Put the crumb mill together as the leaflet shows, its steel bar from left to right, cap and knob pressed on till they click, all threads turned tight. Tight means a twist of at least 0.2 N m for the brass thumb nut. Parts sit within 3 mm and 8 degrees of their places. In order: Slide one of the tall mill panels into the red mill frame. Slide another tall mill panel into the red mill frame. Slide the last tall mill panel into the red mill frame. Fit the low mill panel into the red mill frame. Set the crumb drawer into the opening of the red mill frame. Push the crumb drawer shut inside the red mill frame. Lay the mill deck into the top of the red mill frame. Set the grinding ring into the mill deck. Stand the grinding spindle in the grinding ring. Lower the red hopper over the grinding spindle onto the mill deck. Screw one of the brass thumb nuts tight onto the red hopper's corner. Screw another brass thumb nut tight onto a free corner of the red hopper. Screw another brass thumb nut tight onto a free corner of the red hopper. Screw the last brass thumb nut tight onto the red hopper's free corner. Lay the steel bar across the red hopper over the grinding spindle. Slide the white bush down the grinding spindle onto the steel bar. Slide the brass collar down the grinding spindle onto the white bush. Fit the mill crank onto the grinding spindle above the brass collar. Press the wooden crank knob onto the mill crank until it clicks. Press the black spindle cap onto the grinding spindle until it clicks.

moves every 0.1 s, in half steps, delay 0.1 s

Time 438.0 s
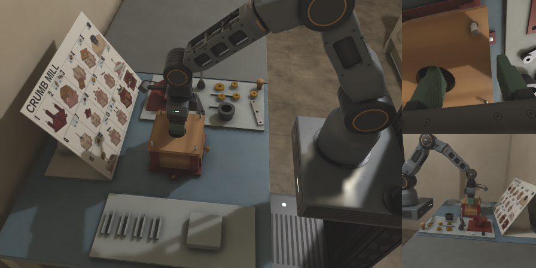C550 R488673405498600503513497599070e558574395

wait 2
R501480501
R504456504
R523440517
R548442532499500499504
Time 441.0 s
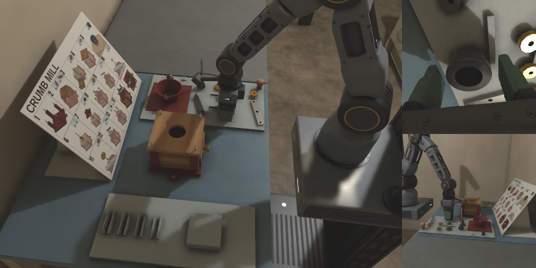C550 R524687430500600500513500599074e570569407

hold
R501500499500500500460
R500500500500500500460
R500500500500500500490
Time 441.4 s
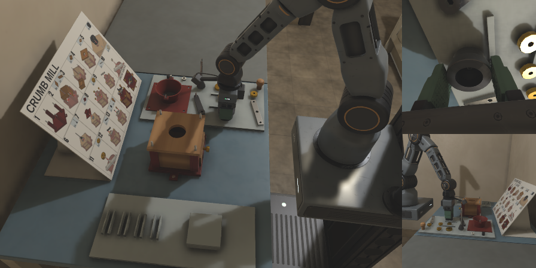C550 R524687430500600500513500599056e570569407

R500500500500500500490
R500500500500500500490
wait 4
R500480500
R499458499
R492430491
R481408482
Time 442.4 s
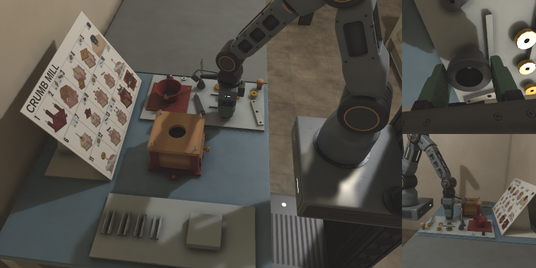C550 R523679429500600500513500599056e575566404

R469406469
R455416457
R443432446
R435446438497498500500
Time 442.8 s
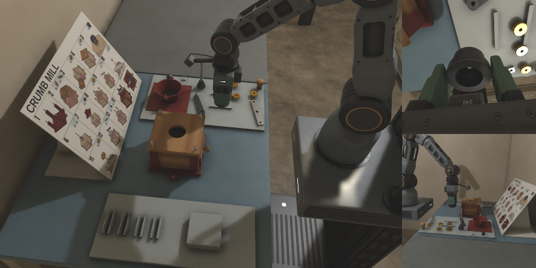C550 R516662422500600500513500599056e581564397

R429458434
R425468430500498500500
R424478428
R425488430
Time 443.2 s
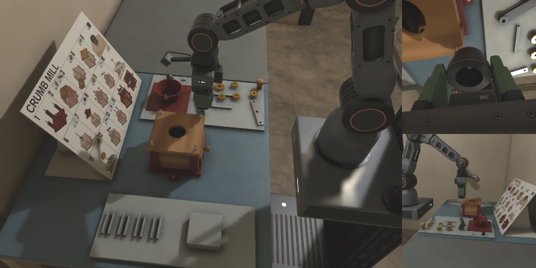C550 R500654408501600500511500599056e574566394

R431508436499498501500
R443530446
R465542467
R486542488
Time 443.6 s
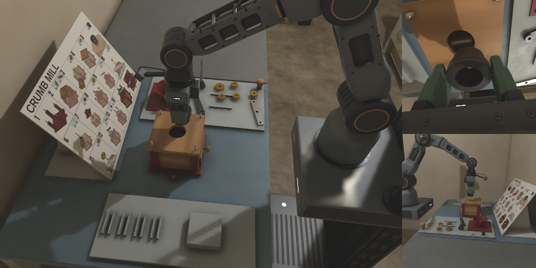C550 R487658395501600500510500599056e563571391

R499526501
hold
hold
R501498499
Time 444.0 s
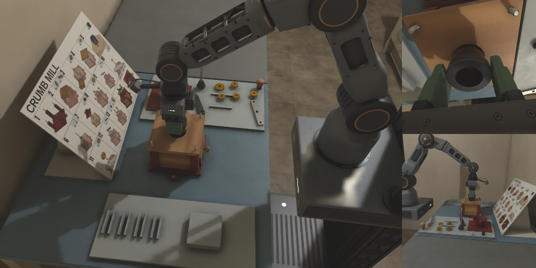C550 R486662394500600500510500599056e561572392

R501498499503500500500
R499502499516500499500
R497506497527500497500
R499506496521500497500
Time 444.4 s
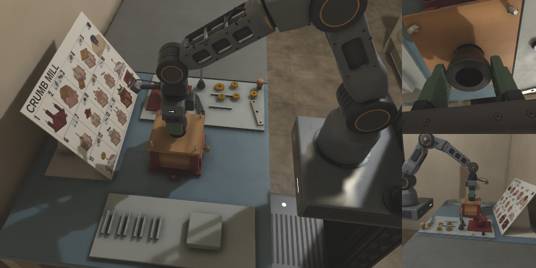C550 R486663394501600507510493599056e560572390

R501506499
R501504499
R499502499499500501500
R499500499490500501500
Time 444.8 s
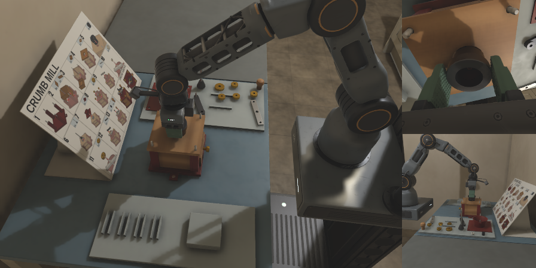C550 R486665393502599514510486599056e560573389

R501500504483500502500
R501502504481500503500
R501502504486500502500
R500500503490500501500
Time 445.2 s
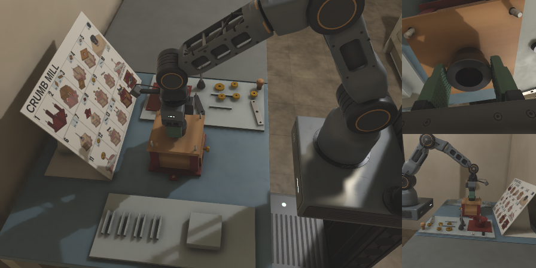C550 R486665394500600502510498599056e560573391

hold
R500498500500500500500
hold
R501500499
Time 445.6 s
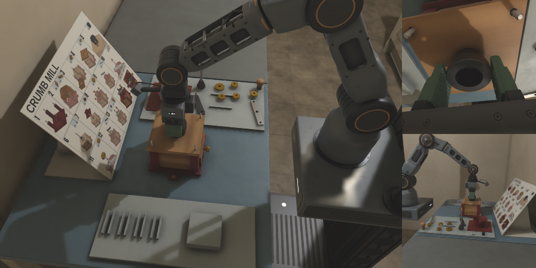C550 R486665394500600500510500599056e560573392

R501506499
R500514500
R500520500
R500520500500500500514
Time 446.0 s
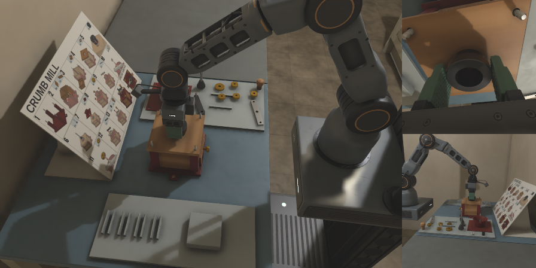C550 R486668394500600500510500599056e559573392

R500512500
hold
hold
hold
